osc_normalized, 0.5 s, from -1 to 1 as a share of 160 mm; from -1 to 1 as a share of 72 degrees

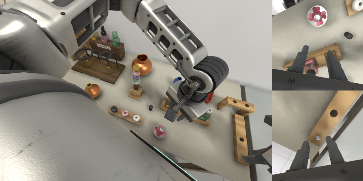R 349 -265 60, 0 0 -100, 86 -51 0, 35. L 304 19 117, 1 0 -100, 38 93 1, 39. Base. Head 37 57. Camera 96 42 501, 43 33 -84, 60 -80 0

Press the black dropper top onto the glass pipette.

[0.000, 0.000, 0.000, 0.000, 0.000, 0.000, 0.36, 0.032, 0.510, -0.298, 0.000, -0.001, 0.013, 0.29, 0.000, 0.000, 0.000, 0.000, 0.000]
